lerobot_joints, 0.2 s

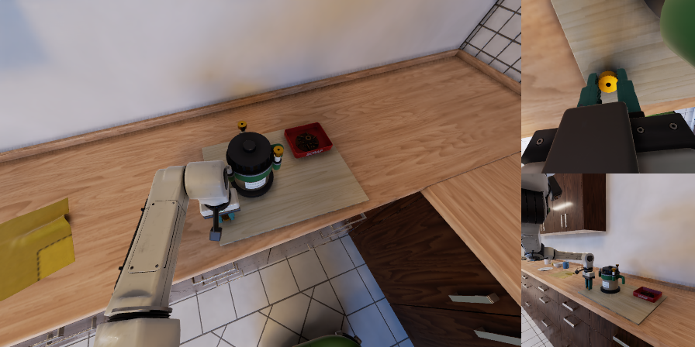R joints -82 63 99 89 -63 -81 -11, 722 232 33, 0 0 -100, 0 -100 0, 25. Torso joints 589. Base. Head -14 59. Camera 508 178 600, 50 -13 -86, -25 -97 0
{"j1.pos": -82.4, "j2.pos": 63.4, "j3.pos": 99.1, "j4.pos": 88.6, "j5.pos": -63.3, "j6.pos": -81.2, "j7.pos": -10.6, "grip.pos": 26, "t1.pos": 588.5, "forward.pos": 0.0, "left.pos": 0.0, "turn_left.pos": 0.0, "pan.pos": -14.3, "tilt.pos": 58.8}

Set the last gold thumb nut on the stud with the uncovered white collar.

{"j1.pos": -82.4, "j2.pos": 63.4, "j3.pos": 99.0, "j4.pos": 88.7, "j5.pos": -63.4, "j6.pos": -81.3, "j7.pos": -10.7, "grip.pos": 0, "t1.pos": 588.5, "forward.pos": 0.0, "left.pos": 0.0, "turn_left.pos": 0.0, "pan.pos": -14.2, "tilt.pos": 58.7}
